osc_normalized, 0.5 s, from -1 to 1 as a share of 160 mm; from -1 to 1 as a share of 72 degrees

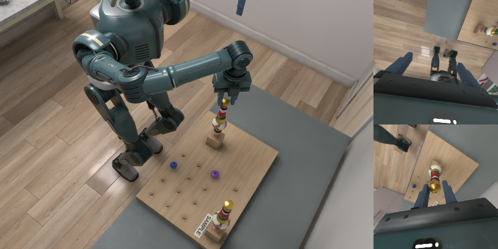R 516 -92 303, 0 0 -100, 76 66 0, 33. L 391 214 456, 0 0 -100, 0 -100 0, 110. Base. Camera 741 -745 1118, -28 50 -82, 82 57 7

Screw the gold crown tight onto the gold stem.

[0.000, 0.000, 0.000, 0.007, -0.001, 0.817, 0.40, 0.000, 0.000, 0.000, 0.000, 0.000, 0.000, -1.00, 0.000, 0.000, 0.000]
